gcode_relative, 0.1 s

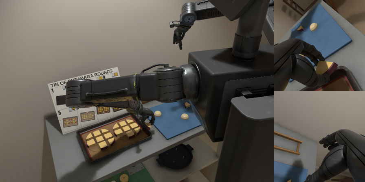R 568 22 430, 0 0 -100, 100 0 0, 81, tips 13 -10 103, 18 89 104, 3 90 105, -11 90 102, -24 88 86. L 374 229 79, 0 0 -100, -43 90 0, 25, tips 12 -21 104, 20 -59 105, 5 -58 105, -9 -35 47, -18 -35 43. Base. Camera -439 359 781, 85 -9 -51, -14 -99 -6

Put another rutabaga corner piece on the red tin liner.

T2 G91 G1 X-0.1 Y14.3 Z-0.6 A-0.1 B0.0 C4.2 S10.6
